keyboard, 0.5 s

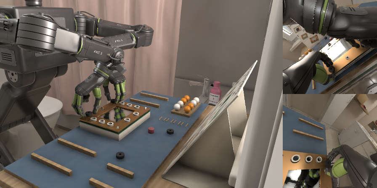R -178 357 777, -1 100 0, -84 -1 -54, 28, tips 15 26 124, 23 68 126, 6 69 126, -10 40 66, -21 39 60. L -106 354 907, 0 100 0, -83 0 56, 27, tips 15 -26 124, 23 -68 126, 6 -68 125, -10 -40 66, -22 -39 59. Base. Camera 423, 1 34 94, 100 -3 0

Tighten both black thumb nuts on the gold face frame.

R> s1 e7 x24 thumb 0 16 -3 index -1 -9 -1 middle 0 -9 -3 ring 0 1 -3 little 0 0 -4 L> e7 x23 thumb 0 -11 -2 index -1 8 -2 middle 0 7 -2 ring 0 -1 -2 little 1 0 -2
